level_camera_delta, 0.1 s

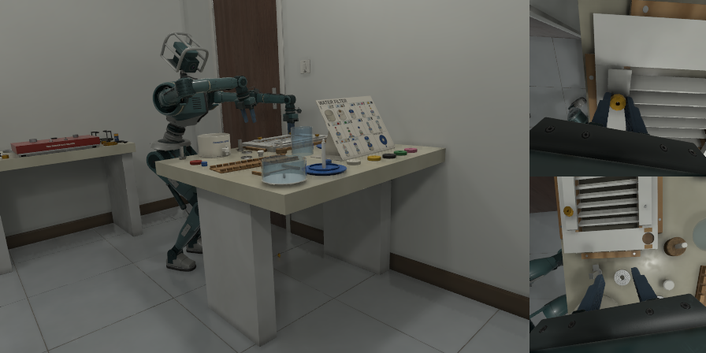R -86 142 1998, 19 96 23, 76 0 -65, 48. L 156 265 2389, 0 100 0, 49 0 -87, 25. Base. Camera 1055, -1 22 97, 100 6 0

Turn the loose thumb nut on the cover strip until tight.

R500500500500500500500 L500499500500556500475 B500500500
